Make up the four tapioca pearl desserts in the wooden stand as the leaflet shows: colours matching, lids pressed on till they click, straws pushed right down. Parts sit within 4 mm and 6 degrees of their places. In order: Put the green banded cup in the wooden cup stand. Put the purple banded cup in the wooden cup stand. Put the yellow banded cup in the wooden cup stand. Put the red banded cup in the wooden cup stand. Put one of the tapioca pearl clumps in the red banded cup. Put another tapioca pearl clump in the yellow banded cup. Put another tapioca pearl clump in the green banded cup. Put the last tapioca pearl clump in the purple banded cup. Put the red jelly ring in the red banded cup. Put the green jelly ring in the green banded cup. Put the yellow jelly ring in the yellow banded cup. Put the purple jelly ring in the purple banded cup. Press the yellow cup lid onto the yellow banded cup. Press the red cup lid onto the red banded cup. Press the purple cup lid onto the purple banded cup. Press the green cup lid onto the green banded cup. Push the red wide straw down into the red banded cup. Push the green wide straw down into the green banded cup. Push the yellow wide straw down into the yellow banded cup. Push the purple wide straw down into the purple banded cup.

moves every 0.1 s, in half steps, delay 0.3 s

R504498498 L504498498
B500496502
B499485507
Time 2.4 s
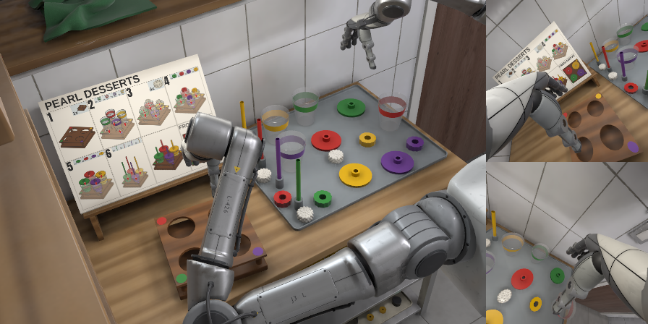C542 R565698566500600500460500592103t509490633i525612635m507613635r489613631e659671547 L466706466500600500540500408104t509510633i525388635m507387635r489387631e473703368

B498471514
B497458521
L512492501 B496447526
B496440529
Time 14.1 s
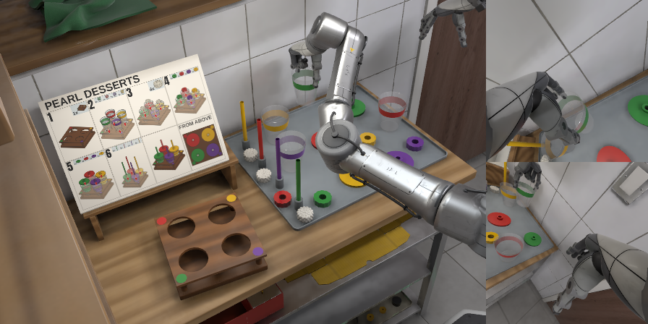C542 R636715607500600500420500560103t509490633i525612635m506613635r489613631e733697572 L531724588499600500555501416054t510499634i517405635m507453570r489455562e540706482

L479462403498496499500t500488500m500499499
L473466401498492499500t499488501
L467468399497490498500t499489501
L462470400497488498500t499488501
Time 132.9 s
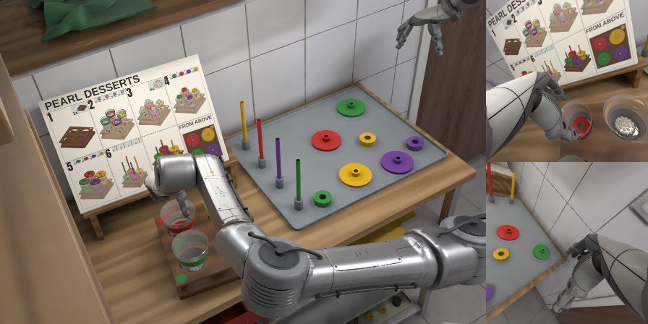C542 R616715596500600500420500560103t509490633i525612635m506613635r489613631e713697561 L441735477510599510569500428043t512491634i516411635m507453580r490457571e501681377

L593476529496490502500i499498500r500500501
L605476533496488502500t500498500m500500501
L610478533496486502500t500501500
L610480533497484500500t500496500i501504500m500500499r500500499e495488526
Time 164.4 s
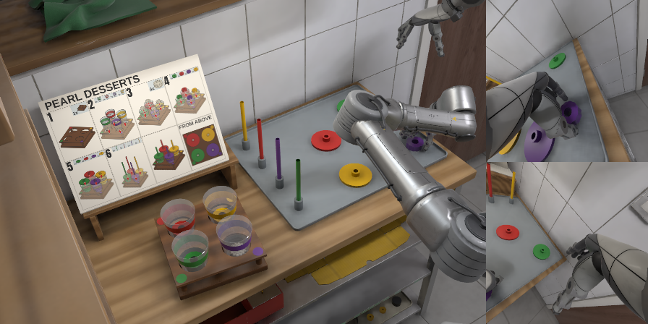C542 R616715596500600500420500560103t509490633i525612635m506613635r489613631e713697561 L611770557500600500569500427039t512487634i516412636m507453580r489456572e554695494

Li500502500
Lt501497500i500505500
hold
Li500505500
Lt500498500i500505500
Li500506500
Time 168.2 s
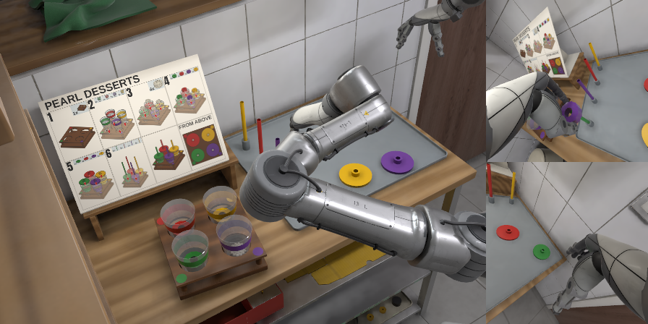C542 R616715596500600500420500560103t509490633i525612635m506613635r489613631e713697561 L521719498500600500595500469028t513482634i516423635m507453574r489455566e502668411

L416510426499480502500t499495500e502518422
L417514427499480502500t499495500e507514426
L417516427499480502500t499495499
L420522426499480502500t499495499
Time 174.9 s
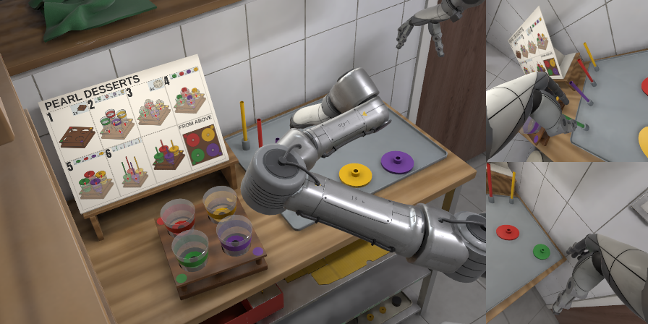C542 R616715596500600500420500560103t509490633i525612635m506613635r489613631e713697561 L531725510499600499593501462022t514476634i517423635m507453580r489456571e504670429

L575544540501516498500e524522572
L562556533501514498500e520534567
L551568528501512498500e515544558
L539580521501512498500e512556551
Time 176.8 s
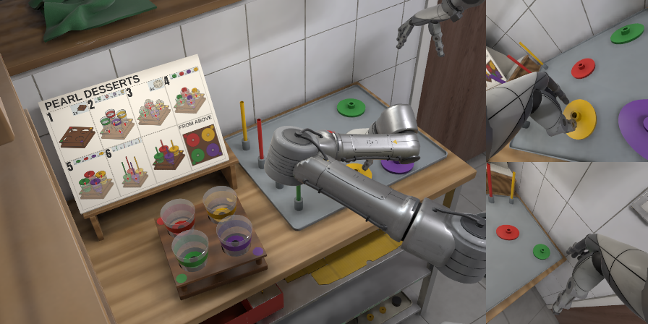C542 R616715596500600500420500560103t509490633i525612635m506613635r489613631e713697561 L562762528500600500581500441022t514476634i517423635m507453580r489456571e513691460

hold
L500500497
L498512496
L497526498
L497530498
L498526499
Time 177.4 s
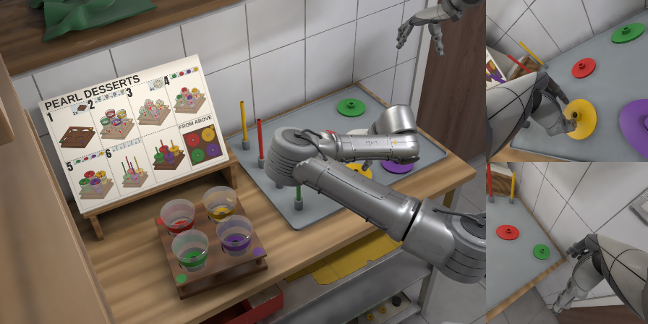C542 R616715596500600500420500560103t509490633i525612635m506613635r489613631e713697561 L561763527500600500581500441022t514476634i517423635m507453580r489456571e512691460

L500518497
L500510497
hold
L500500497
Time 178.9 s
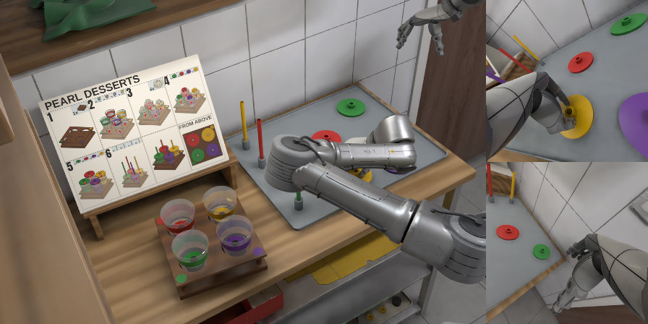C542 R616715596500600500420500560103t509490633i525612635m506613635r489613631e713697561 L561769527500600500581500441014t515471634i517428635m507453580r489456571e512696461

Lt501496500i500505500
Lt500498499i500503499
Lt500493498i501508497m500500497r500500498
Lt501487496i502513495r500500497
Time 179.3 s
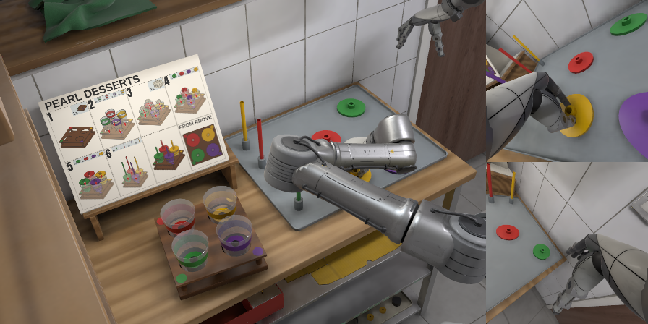C542 R616715596500600500420500560103t509490633i525612635m506613635r489613631e713697561 L561769527500600500581500441009t515468634i517432636m507453580r489456571e512696461

Lt501486496m500500496r500500497
L500496497t501486496m500500497r500500497
L500486497t501486496m500500497r500500497
L500470497t501487497m500500497r500500497
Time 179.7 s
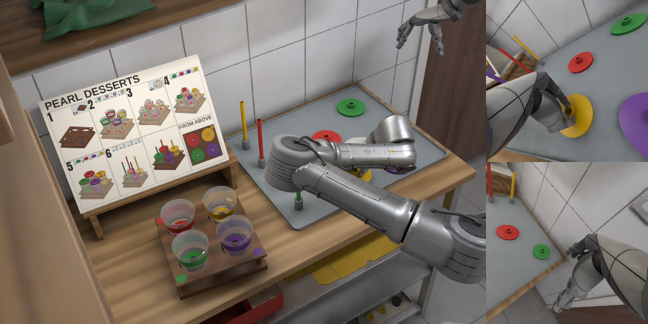C542 R616715596500600500420500560103t509490633i525612635m506613635r489613631e713697561 L561769527500600500581500441008t516467634i517434635m507453577r489456569e512696461

L498438496500502500500t501487497m500500497r500500497e500458490
L495408494t501487496m500500497r500499497e498434479
L490392490t501487496m500500497r500499497e497428470
L481394486t501487496m500500497e494434461
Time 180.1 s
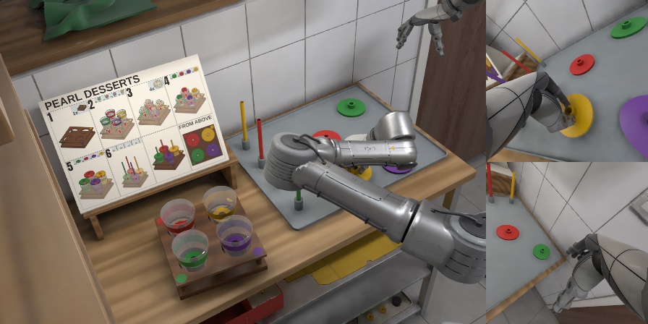C542 R616715596500600500420500560103t509490633i525612635m506613635r489613631e713697561 L560760527500600500580500440008t516467634i517434635m507453573r489456564e512692459

L471398481498502499500t501488496m500499497r500499498e489440450
L463406476t501488496e487448443
L455416470500502500500t501488496r500499499e485456437
L449426465499502502500t501488497m500499499r500499499
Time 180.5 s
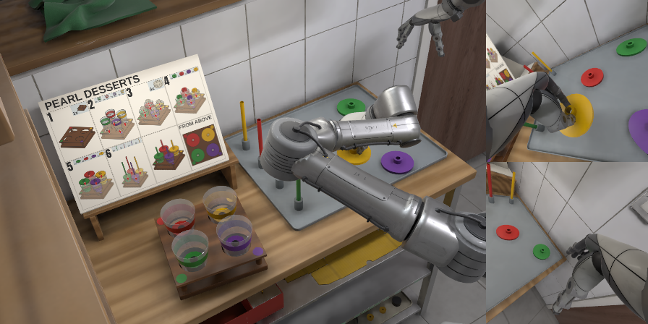C542 R616715596500600500420500560103t509490633i525612635m506613635r489613631e713697561 L556739524500600500580500439008t516467633i517433635m507452569r489455561e510677451

L440438461499502502500t501488497
L432448457t501488497
L422462450t501487497
L413472446t501487497
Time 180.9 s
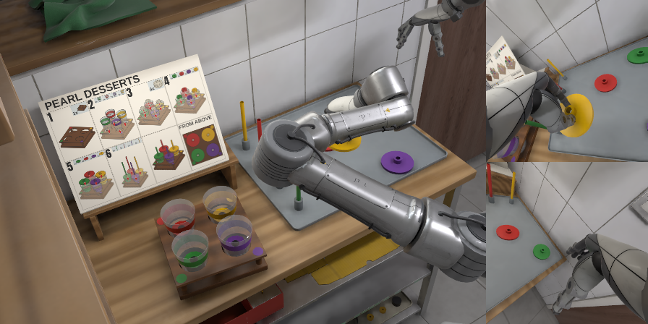C542 R616715596500600500420500560103t509490633i525612635m506613635r489613631e713697561 L546725519500600500579500438009t516467634i517433635m507451568r489454560e506669436

L405482447500498500500t501487496
L401490449t501487496e487510409
L398498453500496500500t500487496e493512415
L399500455500496500500t500488496i502513496e496514425
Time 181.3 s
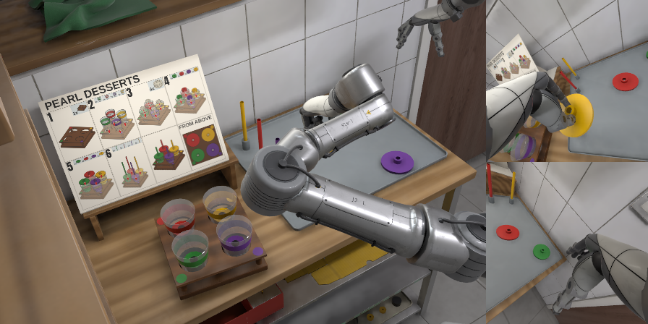C542 R616715596500600500420500560103t509490633i525612635m506613635r489613631e713697561 L526719507500600500579500439008t516467634i517433635m507451568r489454560e501670415

L399504458499494502500t500488496e497516433
L399504458t500488496
L398504460502494501500t500488497
L398506460502494501500t500488497
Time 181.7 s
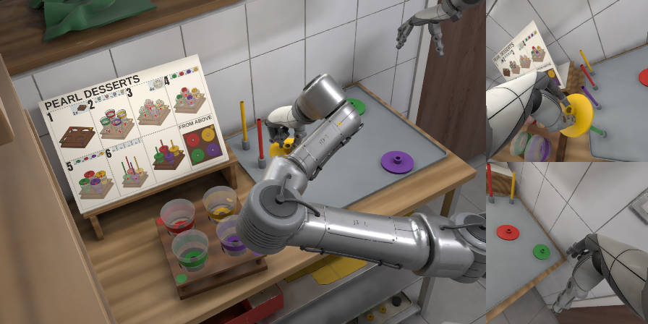C542 R616715596500600500420500560103t509490633i525612635m506613635r489613631e713697561 L506719500500600500581499441009t516467633i517433635m507451568r489454560e500672398

L401514459500494500500t500488497
L404520462499494502500t500487496
L413530466500494503500t500487496
L427538471502494501500t500487496
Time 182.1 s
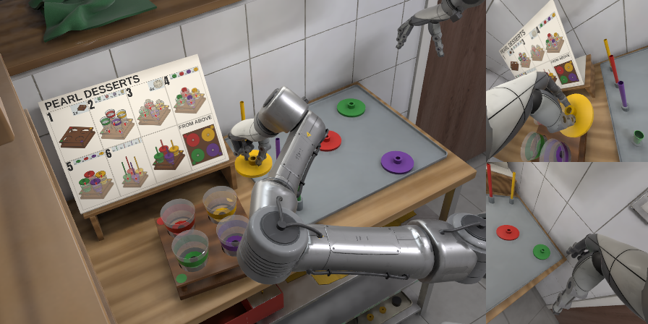C542 R616715596500600500420500560103t509490633i525612635m506613635r489613631e713697561 L485722492501600500583499444009t516467634i517434635m507451568r489454560e500675387

L447548478t500487496
L466552485t500487496e498510496
L486544492500498503500t500487496
L498528496t500488496
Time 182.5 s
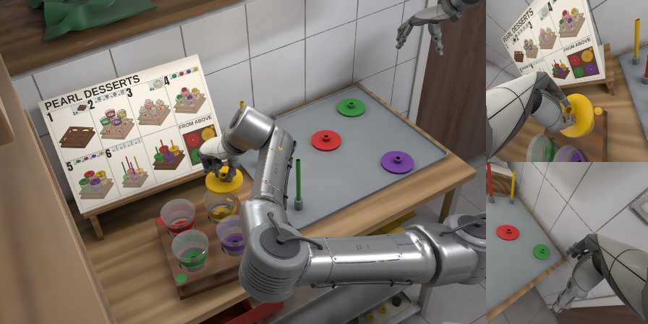C542 R616715596500600500420500560103t509490633i525612635m506613635r489613631e713697561 L468730486501600500585499447009t516467634i517433635m507451568r489454560e500679382

L503516500t500488496
L503508500t500488497
Lt500487497
Lt500487497
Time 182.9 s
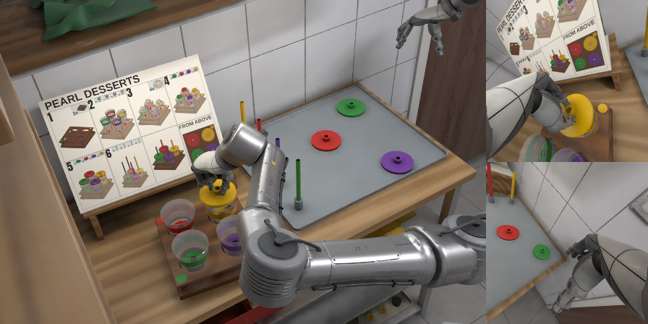C542 R616715596500600500420500560103t509490633i525612635m506613635r489613631e713697561 L466737485500600500585500447009t516467633i517433635m507451568r489454560e500680382

Lt500487496
Lt500487496
Lt500487496
Lt500487496
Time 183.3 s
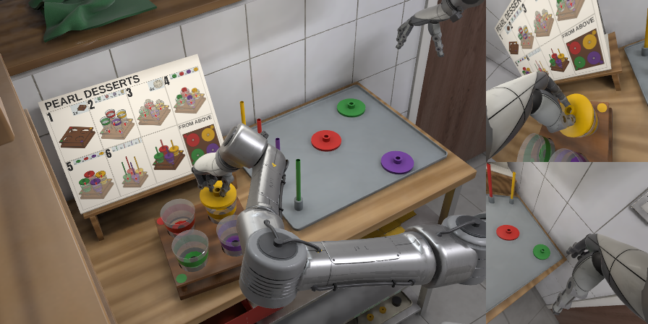C542 R616715596500600500420500560103t509490633i525612635m506613635r489613631e713697561 L466738485500600500585500448009t516467634i517433635m507451568r489454560e500680382

Lt500487496
Lt500488496
L504498501t500488496
Lt500487496
Lt500487497
Lt500487497
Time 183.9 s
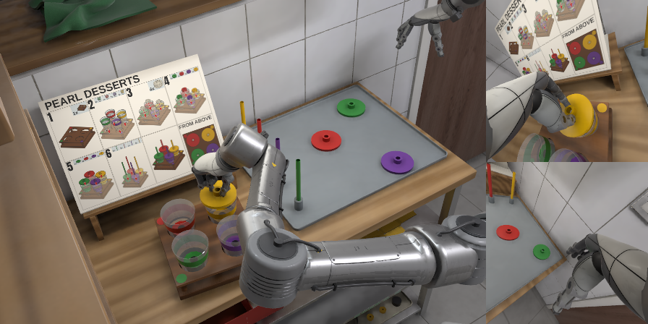C542 R616715596500600500420500560103t509490633i525612635m506613635r489613631e713697561 L466738485500600500585500447009t516467633i517433635m507451568r489454560e500680382

Lt500487496
Lt500487496
L504500498t500487496
L506506495502500501500t500488496
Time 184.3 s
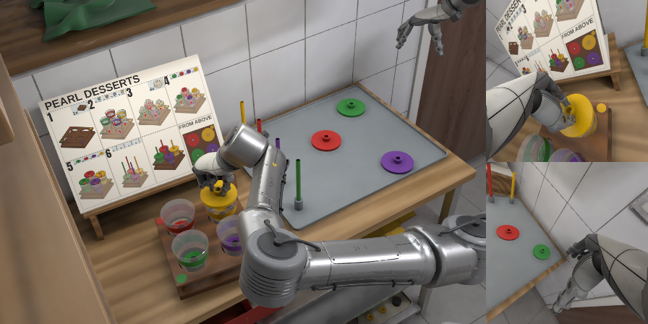C542 R616715596500600500420500560103t509490633i525612635m506613635r489613631e713697561 L466738485500600500585500447009t516467634i517433635m507451568r489454560e500680382

L506510495t500488496
L502510497503500500500t500487496
L501510498t500487496
L501512498t500487497
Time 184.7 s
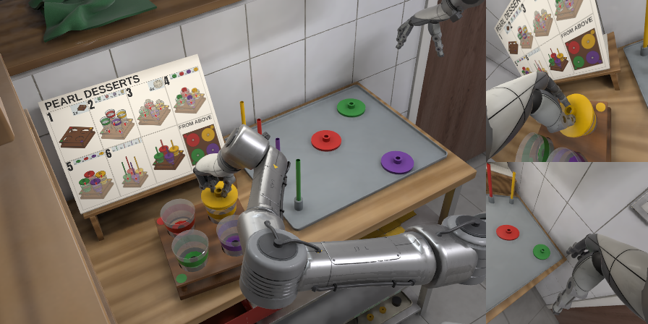C542 R616715596500600500420500560103t509490633i525612635m506613635r489613631e713697561 L467739485499600500585501447009t516467633i517433635m507451568r489454560e500681381

L501512498t500487497
L501514498t499488497
L501520498t499488496
L501526498t499488496
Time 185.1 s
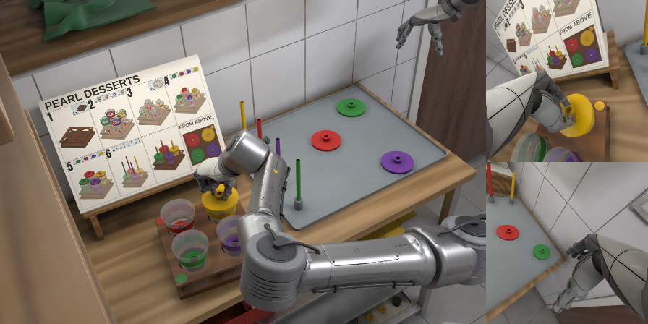C542 R616715596500600500420500560103t509490633i525612635m506613635r489613631e713697561 L467741485500600501585501447008t516467634i517433635m507451568r489454560e500681381

L501526498t501488497
L501528498t501488497
L501520498t501488497
L502510497t501488497
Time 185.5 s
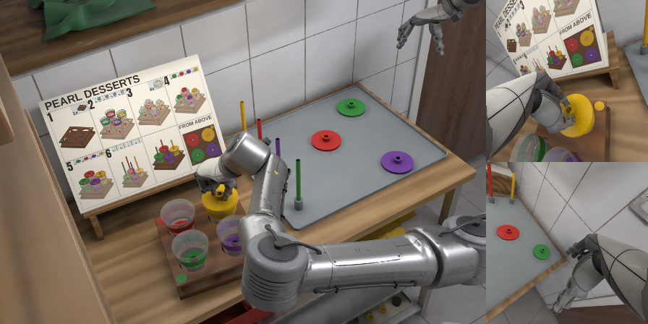C542 R616715596500600500420500560103t509490633i525612635m506613635r489613631e713697561 L467741485499600502585502447009t516467633i517433635m507451568r489454560e500682381

L502500497t501488497
L502492497t501488497
L502488497t501488497
L502486497t501487497
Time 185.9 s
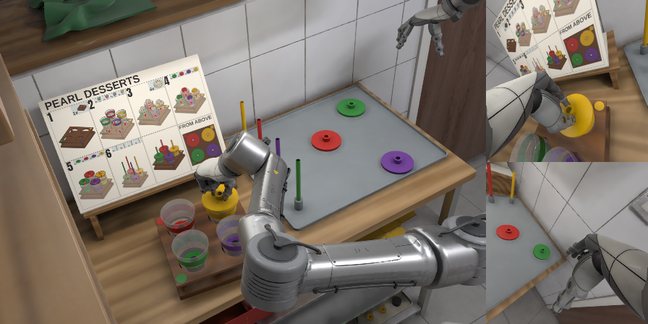C542 R616715596500600500420500560103t509490633i525612635m506613635r489613631e713698561 L467741485500600501585501447009t516467633i517433635m507451568r489454560e500682381

Lt501487497
Lt501487496
Lt501487496
Lt501487496
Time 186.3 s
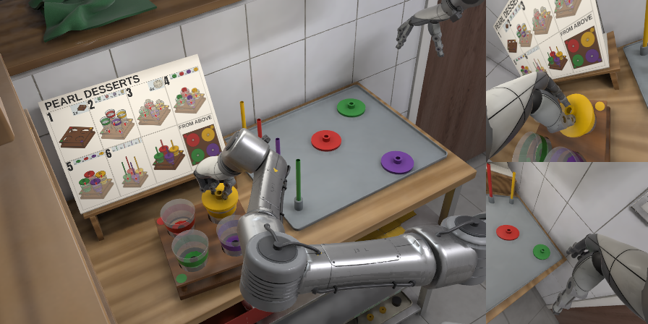C542 R616715596500600500420500560103t509490633i525612635m506613635r489613631e713697561 L467740485500600501585501447009t516467634i517433635m507451568r489454560e500681381

L503496500t501488496
Lt501488496
Lt501488496
Lt501488497
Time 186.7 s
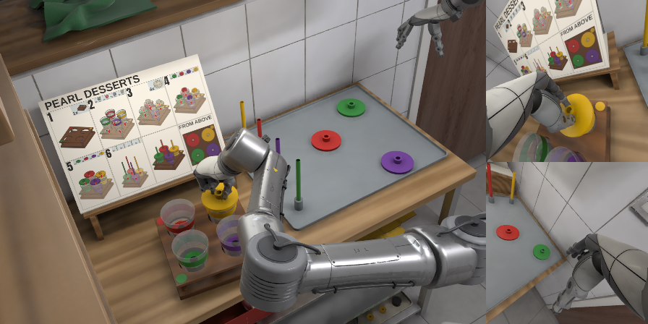C542 R616715596500600500420500560103t509490633i525612635m506613635r489613631e713697561 L467740485500600501585501447009t516467634i517433635m507451568r489454560e500681381

L500500500t501488497
L499502502t501488497
L500504503t501487496
L502506501t501487496
Lt501487496
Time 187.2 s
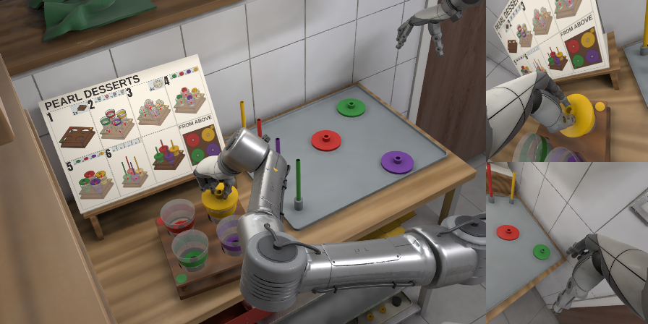C542 R616715596500600500420500560103t509490633i525612635m506613635r489613631e713697561 L467740485500600501585501447009t516467634i517433635m507451568r489454560e500681381

Lt501488496
Lt501488497
Lt501488497
Lt501487497
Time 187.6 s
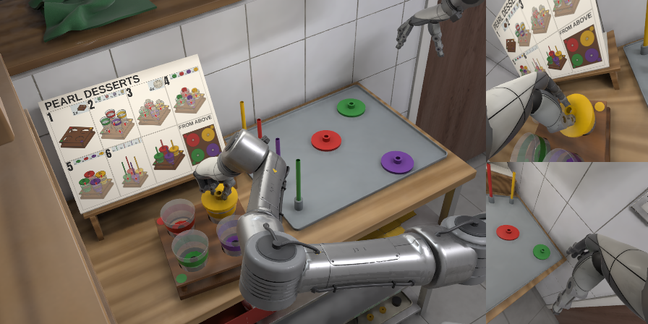C542 R616715596500600500420500560103t509490633i525612635m506613635r489613631e713697561 L467741485500600501585501447009t516467633i517433635m507451568r489454560e500682381

Lt498509500i499497500
Lt498511501
Lt498512501
Lt498511500i500497500
Lt499508499i501497500
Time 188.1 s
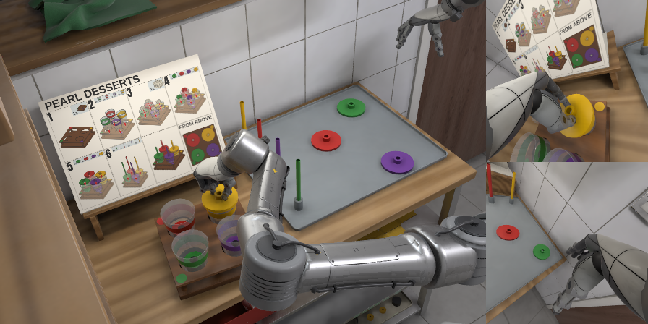C542 R616715596500600500420500560103t509490633i525612635m506613635r489613631e713697561 L467741485500600501585501447018t514475634i516431635m507451568r489454560e500682381

Lt499507499i502497500
Lt500502500i502497500
Lt500499500i502496500
Li502496500
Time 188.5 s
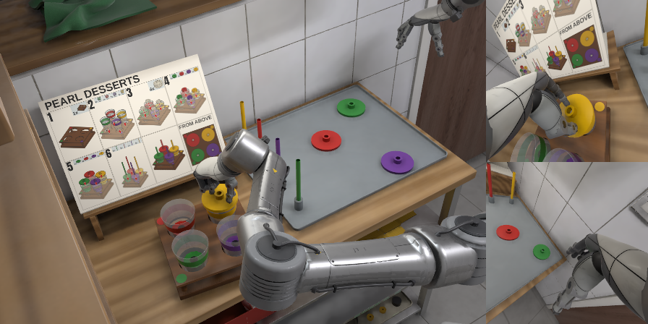C542 R616715596500600500420500560103t509490633i525612635m506613635r489613631e713697561 L467741485500600501585501447029t513485634i517428635m507451568r489454560e500682381

Li502495500
Li502495500
Li502495500
Li502494500
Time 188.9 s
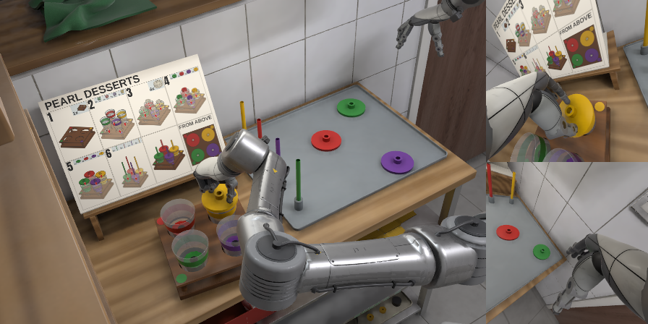C542 R616715596500600500420500560103t509490633i525612635m506613635r489613631e713697561 L467741485500600501585501447031t513484634i520423635m507451568r489454560e500682381

L501490498t501496501i495501501m499502513r500503511
L501476498t501494501i494502501
L504458501t501495500
L511442508t500499500
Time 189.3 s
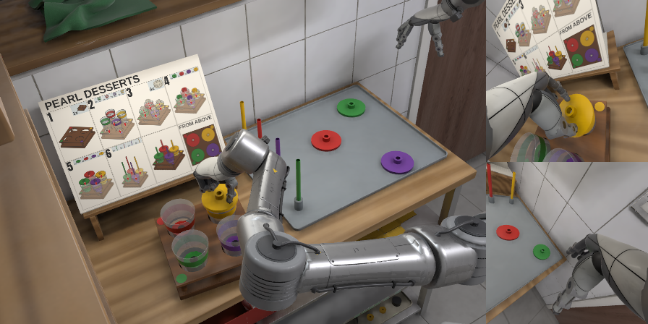C542 R616715596500600500420500560103t509490633i525612635m506613635r489613631e713697561 L467741485500600501585501447032t513483634i521417635m507452571r489455563e500682381

L520438517t500495499i500506499m500500499
L529448529t500499500i500503500m501500500
L542458544t500499500i500503500e494484548
L556466559497502500500t500494499i500507499m500500499r500500499e493482564
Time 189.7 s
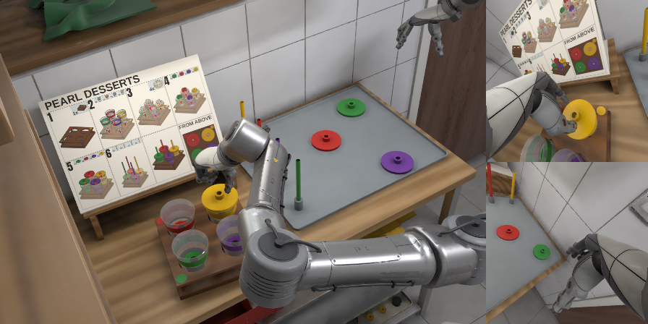C542 R616715596500600500420500560103t509490633i525612635m506613635r489613631e713697561 L468730487500600502585501447025t514478634i516420636m506453580r489457571e500679382

L568472570t500499500i500500499m500500501r500500501
L573482576t500501500i500498500r500500501
L575490577
L575496577
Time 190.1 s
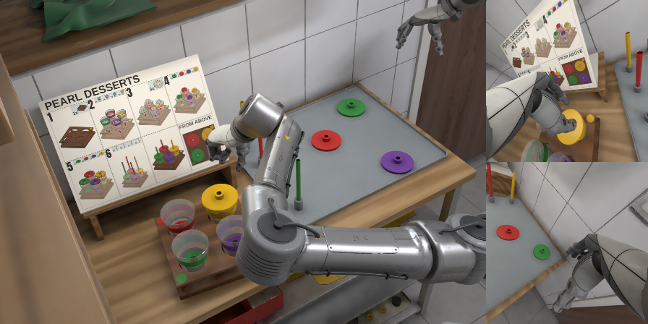C542 R616715596500600500420500560103t509490633i525612635m506613635r489613631e713697561 L479723499500600500585500447018t515473634i517426635m507453579r489457571e499676394

L575498577e504494592
L575500577e510492594
L575500577e515494595
L575500577
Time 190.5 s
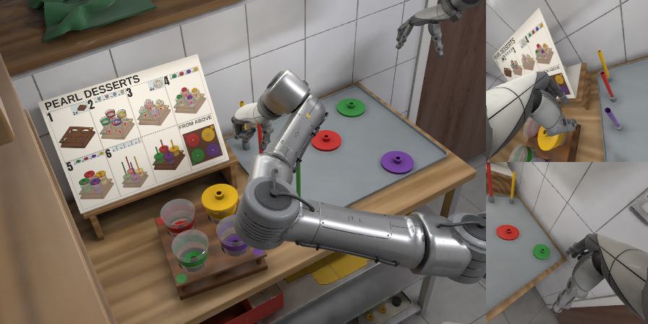C542 R616715596500600500420500560103t509490633i525612635m506613635r489613631e713697561 L495722515500600500585500447022t514476634i517422635m507453581r489457572e499675412

L575500577
L575500577
L575500577
L574502574e541500592
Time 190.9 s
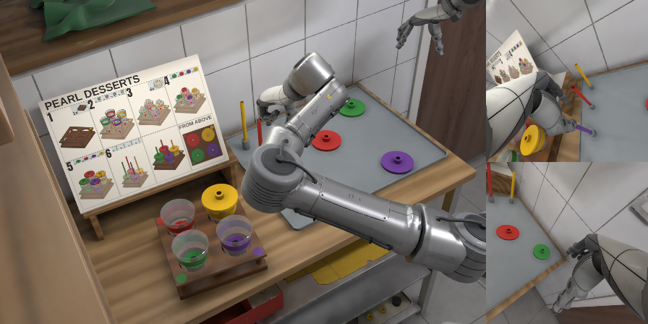C542 R616715596500600500420500560103t509490633i525612635m506613635r489613631e713697561 L511723532500600500585500447022t514476634i517422635m507453581r489457572e503674432

L571508572e545500588
L567514567e546508583
L561524559e542520575
L553534553e539524566
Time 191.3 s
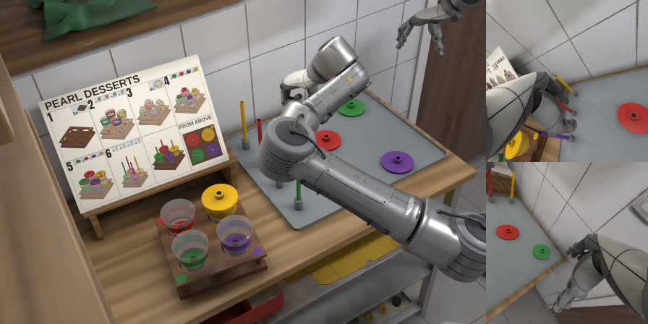C542 R616715596500600500420500560103t509490633i525612635m506613635r489613631e713697561 L528724550500600499585500447022t514476634i517422635m507453581r489457572e512674451

L546548546e537530562
L541560542e533536554
L534574535503498500500
L528586526
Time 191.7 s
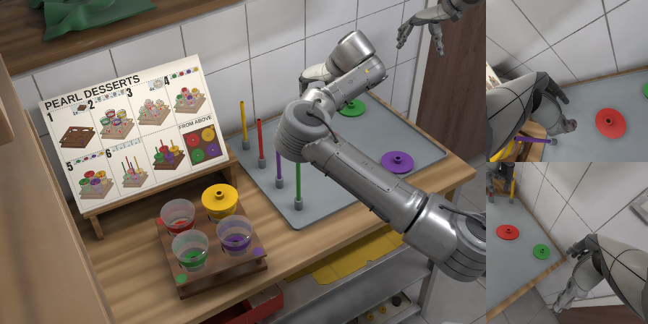C542 R616715596500600500420500560103t509490633i525612635m506613635r489613631e713697561 L539731560500600499585500447022t514476634i517422635m507453581r489457572e520678465

L520596517
L510600510
L505584504e505548514
L501550498
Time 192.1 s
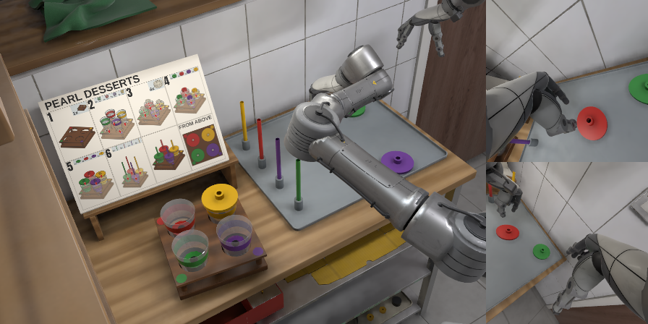C542 R616715596500600500420500560103t509490633i525612635m506613635r489613631e713697561 L545749567500600500585500448022t514476634i517422635m507453581r489457572e525688474

L501522496
hold
hold
hold
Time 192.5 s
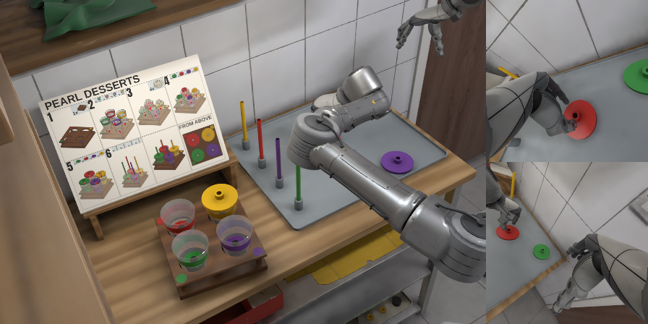C542 R616715596500600500420500560103t509490633i525612635m506613635r489613631e713697561 L546762568500600500585500448022t514476634i517422635m507453581r489457572e525695475

hold
hold
L498498496
hold
L498498496
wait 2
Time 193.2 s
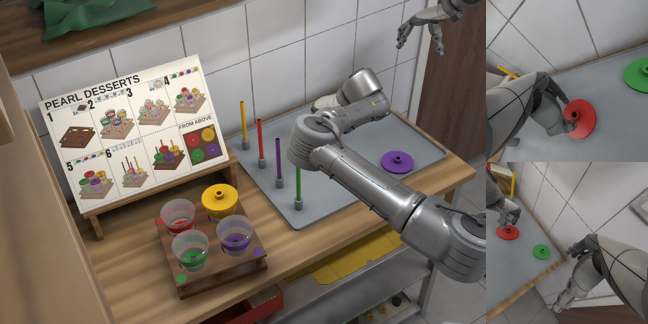C542 R616715596500600500420500560103t509490633i525612635m506613635r489613631e713697561 L545762568500600500585500448022t514476634i517422635m507453581r489457572e525695475

L497512498
L497526498
L497532498
L500528497
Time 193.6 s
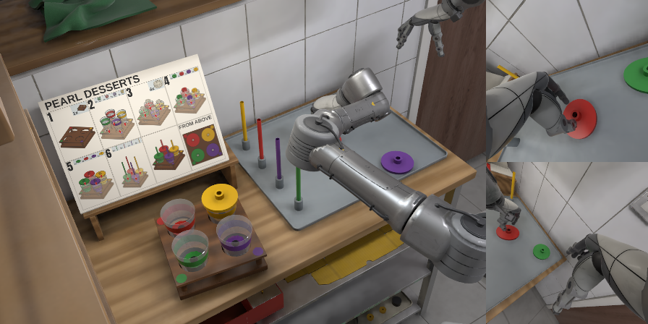C542 R616715596500600500420500560103t509490633i525612635m506613635r489613631e713697561 L545763568500600500585500448022t514476634i517422635m507453581r489457572e525696475

L500518497
L500508497
L500502497
hold
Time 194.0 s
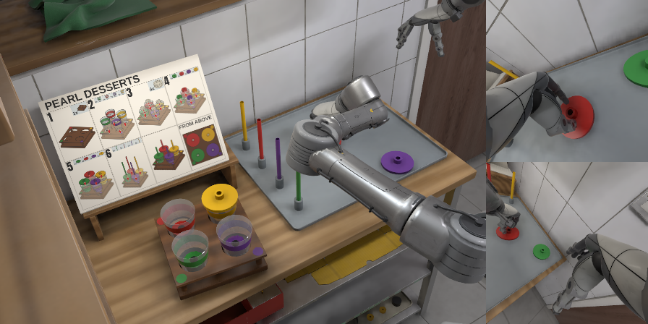C542 R616715596500600500420500560103t509490633i525612635m506613635r489613631e713697561 L545769568500600500585500448022t514476634i517422635m507453581r489457572e525700476

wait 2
Lt501497500i500503500
Lt501496500i500505500
Lt501496500
Lt501497500i500505500
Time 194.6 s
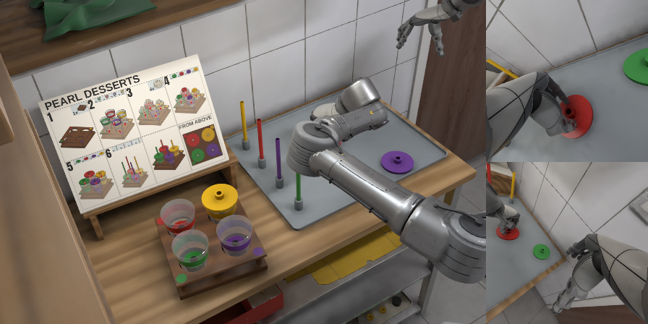C542 R616715596500600500420500560103t509490633i525612635m506613635r489613631e713697561 L545769568500600500585500448020t514475634i517424635m507453581r489457572e525700476

Lt501497500i500505500
Lt501497500i500505500
Lt500497500i500505500
Lt500497500i500505500
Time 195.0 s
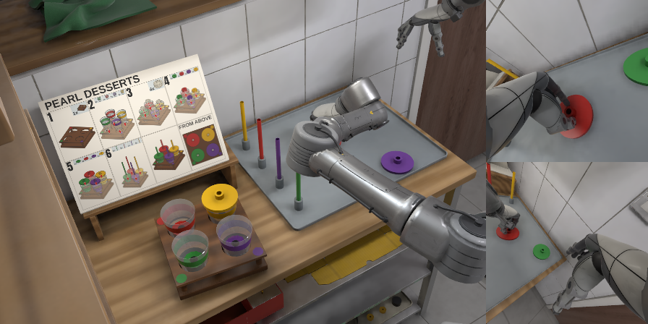C542 R616715596500600500420500560103t509490633i525612635m506613635r489613631e713697561 L545769568500600500585500448014t515471634i517429636m507453581r489457572e525700476

Lt500497500i500503500
Lt500497499i501505498m500500499r500500499
Lt501491498i502510497m500500497r500500497
Lt501486496i502514495m500500496
L500492497t501486496r500500497
